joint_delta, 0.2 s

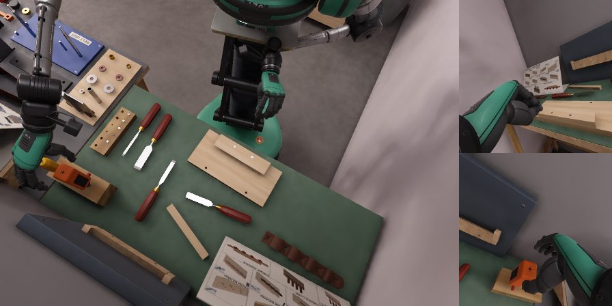R joints 93 58 -91 80 61 -56 55, 644 -370 1074, 13 6 -99, 93 -36 10, 73, tips 15 3 124, 21 91 125, 4 90 126, -12 91 121, -28 92 108. L joints -29 31 -52 134 -87 -68 103, 285 82 944, 72 -7 -69, -66 -38 -64, 0, tips 13 -49 121, 22 -49 125, 3 -49 124, -13 -51 122, -28 -53 110. Torso joints 338. Base. Camera 714 62 1732, -33 -5 -94, -25 97 4

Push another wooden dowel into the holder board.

R500499500499500500499499t500500500i500500500m500500500r499500500l500500500 L500500500500500500499500t507470480i497521488m501510494r500499500
